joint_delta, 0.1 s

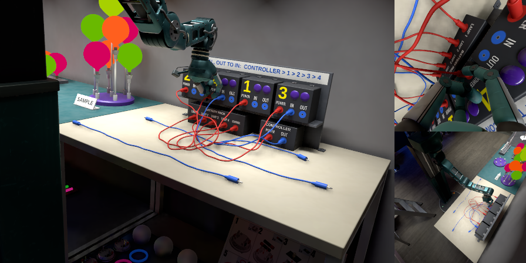R joints -8 45 55 1 -107 10, 666 68 130, 54 -2 -84, 84 -2 54, 21, tips 0 30 107, 11 7 150, -11 6 150. Torso joints 715. Base. Camera -373 -567 367, 80 52 -29, 56 -82 8

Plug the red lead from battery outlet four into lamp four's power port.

R503527447500534497499t500500500i477487483m523487484 B500500500
